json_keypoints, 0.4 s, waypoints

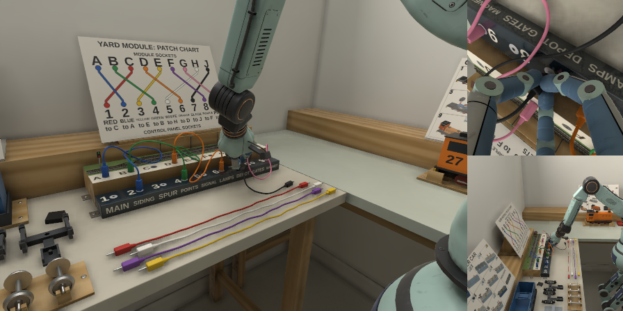R 545 -100 56, 47 -45 -76, 33 89 -33, 4, tips 0 -12 146, 2 1 143, -13 9 146. Base. Camera -39 349 326, 76 -56 -33, -58 -81 4
{"arm": {"points": [489.3, -45.8, 147.3, 541.2, -111.1, 60.2, 549.2, -89.5, 52.2], "thumb": [0.0, -12.1, 146.0], "index": [2.1, 1.4, 142.7], "middle": [-13.3, 8.8, 146.4]}, "base": [0.0, 0.0, 0.000]}

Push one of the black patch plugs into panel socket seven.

{"arm": {"points": [512.6, -67.2, 174.9, 545.3, -119.5, 70.8, 554.2, -89.7, 63.5], "thumb": [0.0, -14.4, 145.9], "index": [7.2, 4.7, 143.7], "middle": [-15.8, 9.3, 146.2]}}
